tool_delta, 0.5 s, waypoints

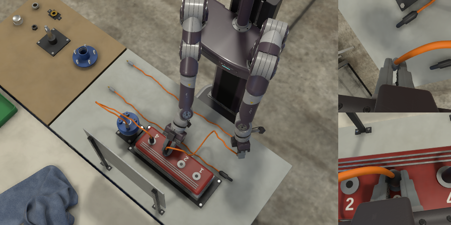R -33 1715 568, -38 73 -57, -82 2 57, 22. L 298 1646 523, 8 94 -34, -10 34 93, 11. Base. Camera 1852, -1 91 41, 100 1 0

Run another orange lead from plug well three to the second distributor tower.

R501500498500499500514 L499500500500500500489 B500500500
